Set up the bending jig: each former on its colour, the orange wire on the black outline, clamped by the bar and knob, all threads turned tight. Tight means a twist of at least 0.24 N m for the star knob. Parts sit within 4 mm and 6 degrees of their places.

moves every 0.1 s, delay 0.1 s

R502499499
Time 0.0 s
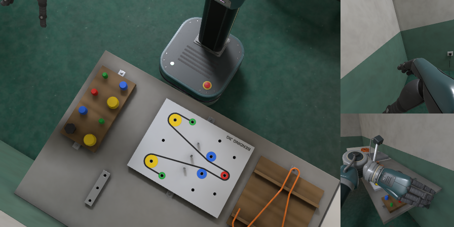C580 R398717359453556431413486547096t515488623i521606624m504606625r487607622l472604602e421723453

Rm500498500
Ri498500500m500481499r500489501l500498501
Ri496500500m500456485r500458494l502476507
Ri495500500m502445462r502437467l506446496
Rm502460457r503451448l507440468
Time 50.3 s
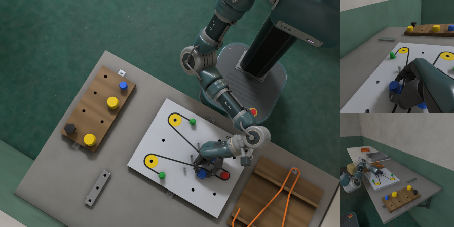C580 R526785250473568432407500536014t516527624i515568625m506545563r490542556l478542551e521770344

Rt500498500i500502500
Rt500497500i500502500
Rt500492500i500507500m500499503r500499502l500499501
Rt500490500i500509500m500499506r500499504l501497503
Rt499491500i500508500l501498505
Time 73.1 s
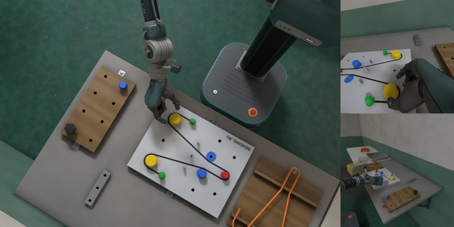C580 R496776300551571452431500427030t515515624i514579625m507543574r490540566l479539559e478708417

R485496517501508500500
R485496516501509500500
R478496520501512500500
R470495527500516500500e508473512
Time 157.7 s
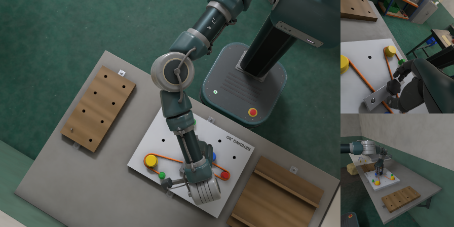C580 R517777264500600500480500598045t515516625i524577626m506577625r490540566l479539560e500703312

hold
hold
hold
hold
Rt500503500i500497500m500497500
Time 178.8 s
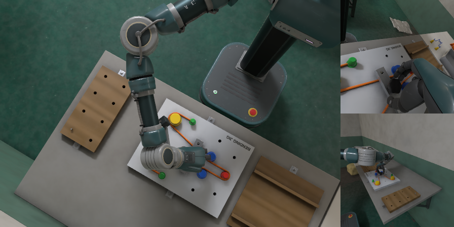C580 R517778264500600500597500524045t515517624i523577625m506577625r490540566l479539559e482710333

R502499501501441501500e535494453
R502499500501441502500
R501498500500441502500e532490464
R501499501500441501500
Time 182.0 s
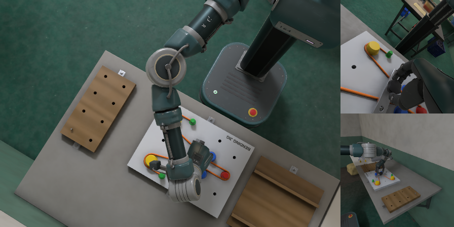C580 R517778264499600501560500580026t514526624i524568625m506567625r490540558l479540552e491708320

R500499501499559500500e468500539
R500499501499558500500
R500499501499558500500r499502499l500501500e471494546
R500499501499558500500
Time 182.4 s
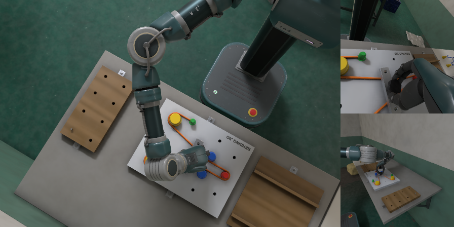C580 R517778264499600501599501512027t514526624i524568625m506568625r490541556l478541551e479707337

R500498501498556500500
R500498500498551500500e485483534
R500498500498546500500t505526491i498486496m499485494e491471519
R501497499499539500500
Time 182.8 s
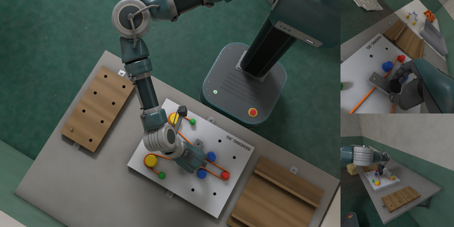C580 R517778265500600501581501441027t515527624i524569625m506568625r490543556l478542551e473700350

R502497500499531500500
R502497500499525500500
R503497501499523500500t500521494i498489497m501490497e503481497
R504497501500524500500e499498504
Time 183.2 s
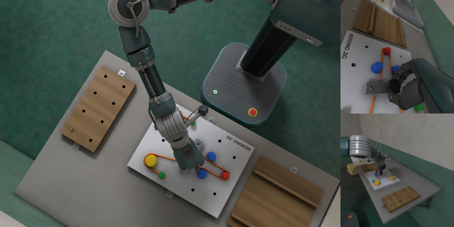C580 R516779265499600501549501413026t517526624i524569625m505567625r490543556l478542551e473689349

R504498502501528500500t500524492i498487496m500488495e496517508
R503498502501533500500t502522493i499489497m500489495
R503499501500536500500t504526491i499487496m500487494
R503499501500543500500t504527491m500486494
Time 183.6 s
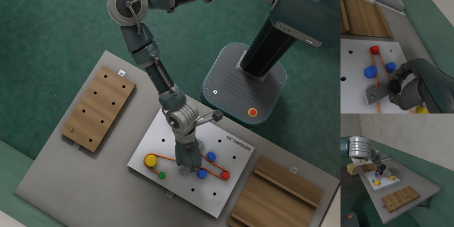C580 R516778264499600501510501401027t514526624i524568625m506568625r490543556l478542551e472697352

R503499501500552500500i498487496e508519478
R503499500501558501500
R503499500501559501500e520514457
R503499500501559501500
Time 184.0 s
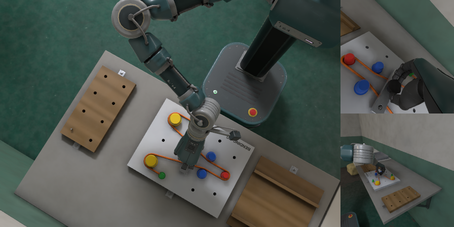C580 R516778264500600500442500418026t514526624i524568625m506568625r490543556l478542551e477705340

R502500501500559501500e526518459
R502500501501559501500t506527491
R502500501501559500500e528515465
R502500501501558500500e528497465
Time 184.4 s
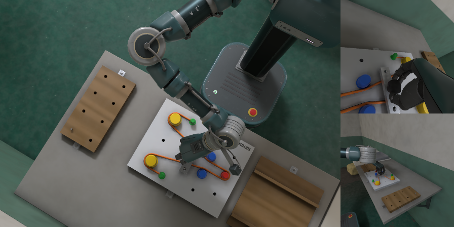C580 R516778264499600500401499485026t514526624i524568625m506568625r490543556l478542551e487712325

R502500501501558500500e527482467
R502500501501553500500e525477471
R502500501501544500500e520479479
R502499501501528500500
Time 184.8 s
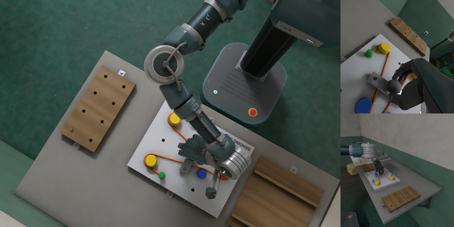C580 R517778264499600500421499561026t515526624i524568625m506567625r490543556l478542551e497704314

hold
hold
Rt504523493i498489497m500489496
R502499500500501500500t501510498i499495499m500495499e503496497
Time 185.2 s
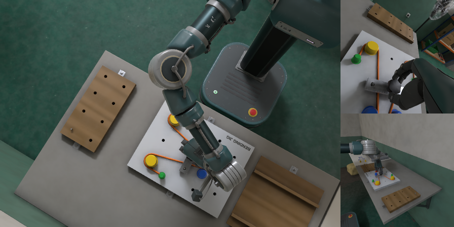C580 R517778264499600500428499569027t516526624i524568625m506567625r490543556l478542551e498703313

Rt499500500i500501500m500501500e503494497
Rt500499500i500501500m500501500
Rt500498500i500501500m500501500
R501500501t500498500i500502500m500502500
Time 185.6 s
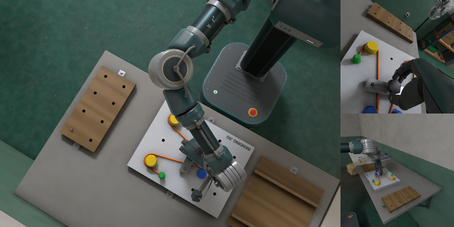C580 R517778264499600500429499570031t515524624i524570625m506570625r490543556l478542551e498702313

Rt500495500i500504500m500504500r500500501
Rt500493500i499508500m500508500r500498503l500500503
Ri499505500m500506500r500498506l501498505
Ri500502500m500503500r500500504l500499503
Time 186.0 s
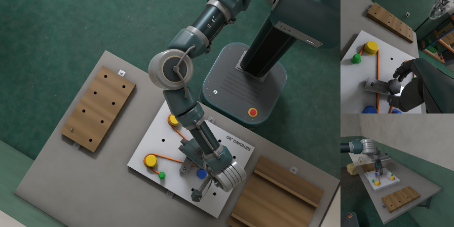C580 R517778264499600500429499570044t515518625i524577625m506577625r490541559l478541554e498702313

R501499500500499500500t500499500r500500502l501498504
R501499500500488500500r500500502l501499504e500489499
R502499500500473500500l501499503
R502499501500458500500r500500502l500500502
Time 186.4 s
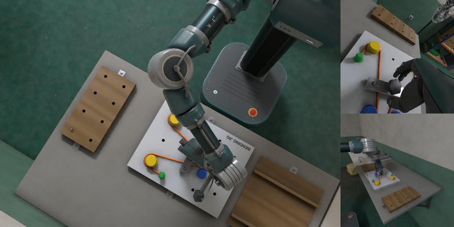C580 R517778264499600500414499551045t515516624i524577625m506577625r490541563l479539559e498698313

R502499501500449500500r500500502
R501499501500444500500r500500502
R501499500500442500500
R501499500500442500500r500499501e477482528
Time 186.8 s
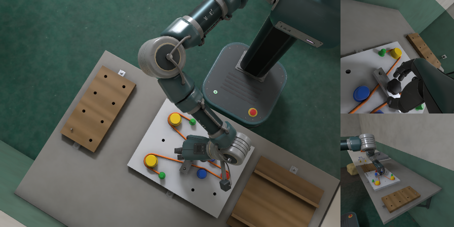C580 R516778264499600500401499486045t515516624i524577625m506577625r490541565l478539559e490692320

R502498500500442500500
R502498501500442500500
R501499501500442500500e468505549
R500499501499444500500e470513551
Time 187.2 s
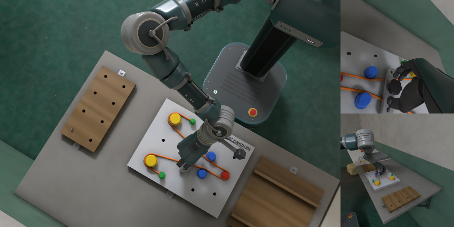C580 R517778264499600501442500418045t515516624i524577625m506577625r490540566l479539559e480688335

R499500501499445499500
R500499500499450499500
R501498499499457499500
R502499499499462499500
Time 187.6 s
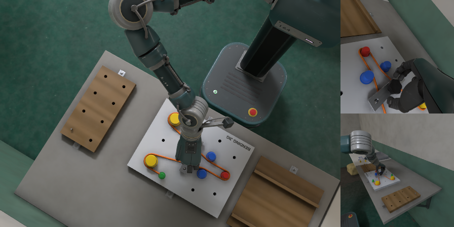C580 R517778265499600501508501400045t515516624i524577625m506577625r490540566l479539559e475686347

R501498498499469500500e518460480
R499497497498479500500e518468480
R498497497499487501500
R499500499499490501500e496506504
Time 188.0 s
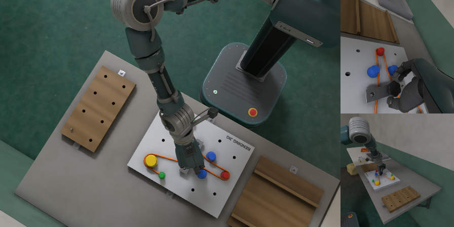C580 R516778264499600501541501409045t515516624i524577625m506577625r490540566l479539559e481674340

R501501501500489501500
R501501502500489500500
R500500502500489500500
R501500501500489501500
